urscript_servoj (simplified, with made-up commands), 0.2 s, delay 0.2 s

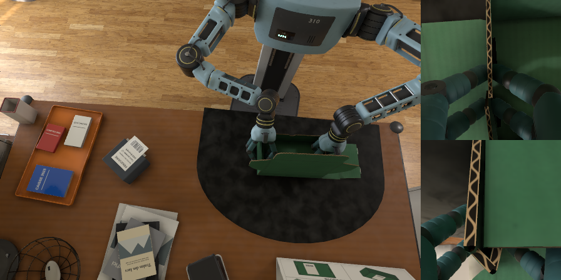R joints 75 29 -84 107 -141 76 159, 558 -31 46, 64 12 -76, -19 98 0, 28, tips 19 -22 131, 19 23 131, -19 21 131, -19 -22 131. L joints 116 46 -125 112 -95 63 -19, 499 195 28, 28 3 -96, 10 -99 0, 0, tips 19 5 130, 19 -7 130, -19 -8 126, -19 6 127. Torso joints 586. Base. Camera 859 -129 980, -33 -10 -94, -24 97 -2
right: servoj([1.3062, 0.5140, -1.4596, 1.8592, -2.4580, 1.3277, 2.7794])
right: rq_move(191)
right: set_thumb([0.019, -0.022, 0.131])
right: set_index([0.019, 0.023, 0.131])
right: set_middle([-0.019, 0.021, 0.131])
right: set_ring([-0.019, -0.022, 0.131])
left: servoj([2.0217, 0.8060, -2.1877, 1.9589, -1.6659, 1.0929, -0.3275])
left: rq_move(255)
left: set_thumb([0.019, 0.005, 0.130])
left: set_index([0.019, -0.007, 0.130])
left: set_middle([-0.019, -0.008, 0.126])
left: set_ring([-0.019, 0.006, 0.127])
set_torso([0.586])
set_base([0.000, 0.000, 0.0000])

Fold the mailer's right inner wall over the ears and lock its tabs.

right: servoj([1.3200, 0.5063, -1.4783, 1.8356, -2.5024, 1.2881, 2.7953])
right: rq_move(194)
right: set_thumb([0.019, -0.021, 0.131])
right: set_index([0.019, 0.021, 0.130])
right: set_middle([-0.019, 0.020, 0.131])
left: servoj([2.0129, 0.8039, -2.1904, 1.9513, -1.6634, 1.0872, -0.3327])
left: set_thumb([0.019, -0.018, 0.115])
left: set_index([0.019, 0.030, 0.100])
left: set_middle([-0.019, 0.006, 0.119])
left: set_ring([-0.019, -0.008, 0.119])
set_base([0.000, 0.000, -0.0004])
